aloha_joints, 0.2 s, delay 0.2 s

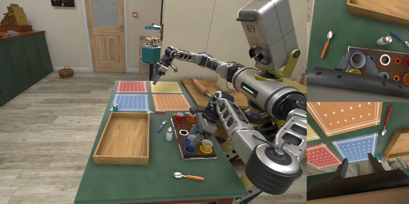R joints 85 78 -71 105 -99 78 -155, 485 -397 160, 47 2 -88, -3 100 0, 60. L joints 84 38 -85 136 64 -94 89, 361 94 83, 41 -5 -91, -11 -99 0, 45. Torso joints 281. Base. Camera 589 629 543, -9 -88 -46, -100 8 4
[1.473, 0.669, -1.480, 2.377, 1.116, -1.646, 1.562, 0.40, 1.488, 1.368, -1.245, 1.835, -1.726, 1.365, -2.707, 0.55, 0.281, 0.000, 0.000, 0.000]

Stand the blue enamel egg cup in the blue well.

[1.464, 0.665, -1.488, 2.375, 1.100, -1.642, 1.564, 0.37, 1.488, 1.368, -1.245, 1.835, -1.726, 1.365, -2.707, 0.55, 0.281, 0.000, 0.000, 0.000]
